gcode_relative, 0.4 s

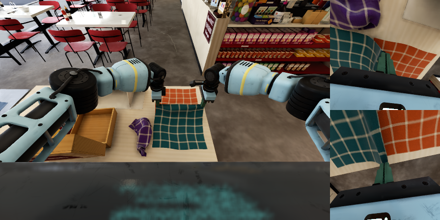R 565 -219 100, 1 1 -100, 100 -1 1, 1. L 573 41 100, 2 1 -100, 100 0 2, 2. Base. Head 0 52. Camera 108 0 622, 62 0 -78, 0 -100 0

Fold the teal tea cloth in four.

T1 G91 G1 X-30.0 Y-0.1 Z15.4 A0.0 B-1.7 C0.0 S0.0
T2 G91 G1 X-29.9 Y0.5 Z14.9 A-0.4 B-1.8 C-0.1 S0.0
